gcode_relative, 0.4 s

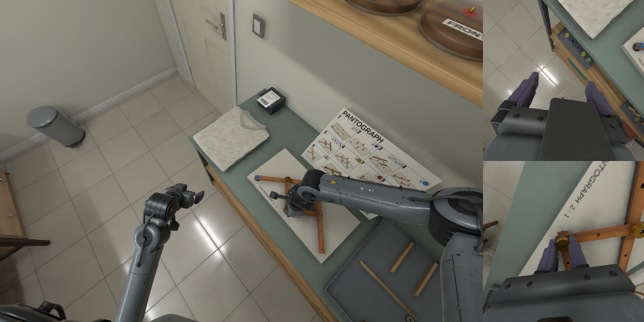R 414 -150 64, 0 0 -100, 99 12 0, 24. L 369 261 157, 47 2 -88, 1 -100 -2, 94. Base. Camera 220 14 861, 42 10 -90, 23 -97 0

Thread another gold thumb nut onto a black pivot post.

T1 G91 G1 X-0.6 Y-0.1 Z-6.8 A-0.1 B0.0 C10.7 S0.4
